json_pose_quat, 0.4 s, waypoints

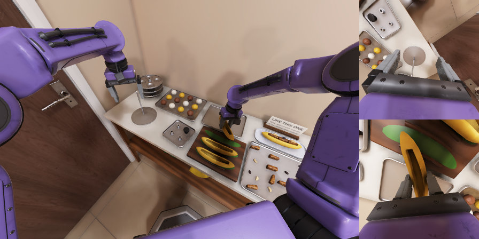R 488 -361 62, 0 0 -100, 13 99 0, 39. L 582 99 271, 0 0 -100, 0 100 0, 94. Base. Camera 127 -17 590, 65 -15 -75, -22 -98 0
{"right": {"position": [0.488, -0.361, 0.062], "rotation": [0.001, -0.067, -0.998, 0.000], "gripper": 0.039}, "left": {"position": [0.582, 0.099, 0.271], "rotation": [0.001, 0.000, -1.000, 0.000], "gripper": 0.094}, "base": [0.000, 0.000, 0.000]}

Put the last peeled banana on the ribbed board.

{"right": {"position": [0.441, -0.331, 0.062], "rotation": [-0.001, 0.300, -0.954, 0.001], "gripper": 0.038}, "left": {"rotation": [0.000, 0.000, -1.000, 0.000]}}
